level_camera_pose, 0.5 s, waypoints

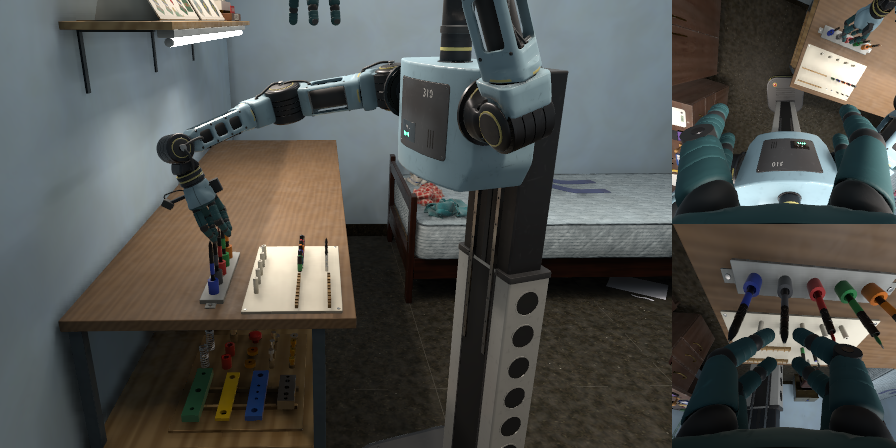R -276 473 1222, 38 92 5, -11 0 99, 18, tips 18 -17 131, 19 17 131, -19 17 131, -19 -16 131. L -39 -6 1007, 0 100 0, -32 0 95, 112, tips 19 66 131, 19 -66 131, -19 -66 131, -19 66 131. Base. Camera 614, 0 35 94, 100 0 0
R431618556538592505489500599018t500500500i500500500m500500500r500500500 L490499502500600500468500595112t500500500i500500500m500500500r500500500 B500500500

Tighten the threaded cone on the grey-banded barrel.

R428618559503592539401499511017i500501499
